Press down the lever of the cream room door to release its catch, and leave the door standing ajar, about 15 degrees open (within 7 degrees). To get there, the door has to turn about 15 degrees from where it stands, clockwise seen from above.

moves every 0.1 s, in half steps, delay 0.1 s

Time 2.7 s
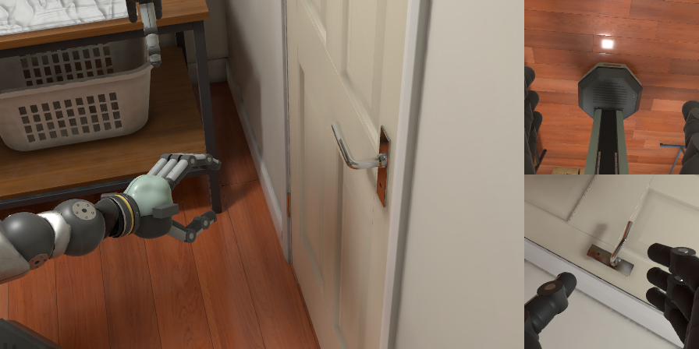C542 R474728496568532566492414550064t500458645i523540646m500540646r477540646e359701409 L447712580500600500522500403126t500576645i523426647m500426647r477426647e384623621

R519520545531522494500
R520522547530522496500
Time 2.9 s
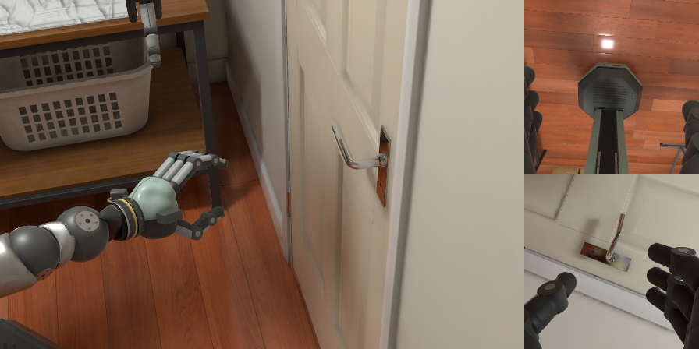C542 R476730501573522564493408540064t500458645i523540646m500540646r477540646e358712413 L447712580500600500522500403126t500576645i523426647m500426647r477426647e384623621

R522522551527524497500
R526526556527526497500
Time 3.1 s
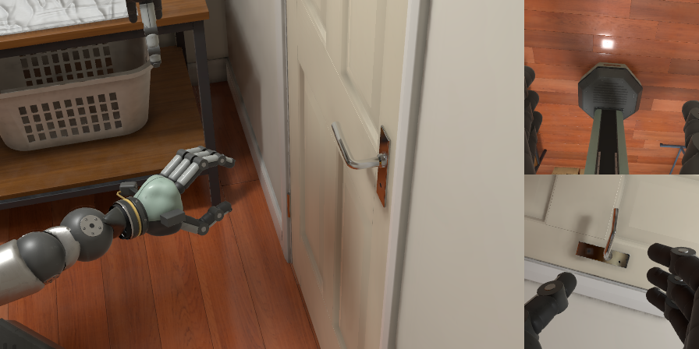C542 R479732505579514560494405530064t500458645i523540646m500540646r477540646e358723420 L447712580500600500522500403126t500576645i523426647m500426647r477426647e384623621

R528524557526528498500
R529524559522528501500
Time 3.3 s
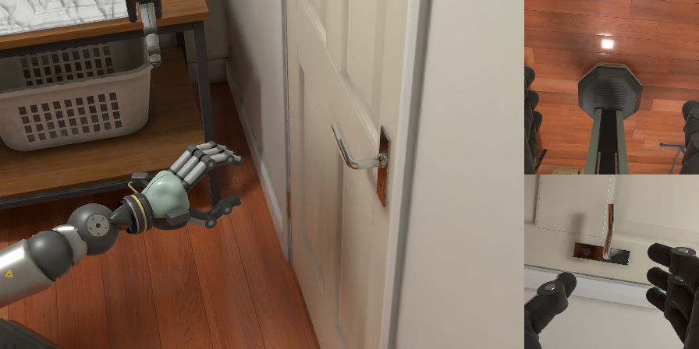C542 R484736513586505551495402517064t500458645i523540646m500540646r477540646e358740435 L447712580500600500522500403126t500576645i523426647m500426647r477426647e384623621

R530524562520530502500
R532524561517530502500
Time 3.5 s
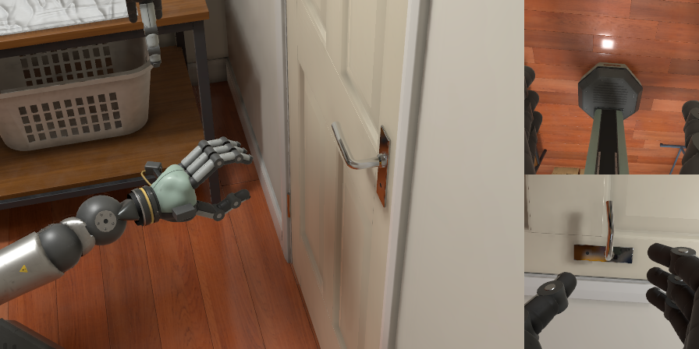C542 R488738519591502542497401510064t500458645i523540646m500540646r477540646e360749448 L447712580500600500522500403126t500576645i523426647m500426647r477426647e384623621

R527520554512528502500
R522516544508522502500
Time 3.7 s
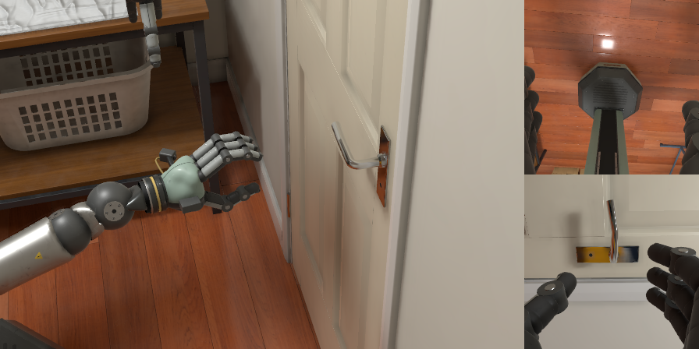C542 R492740525595500532499400504064t500458645i523540646m500540646r477540646e361754460 L447712581500600500522500403126t500576645i523426647m500426647r477426647e384623621

R513512530506516501500
R506504515
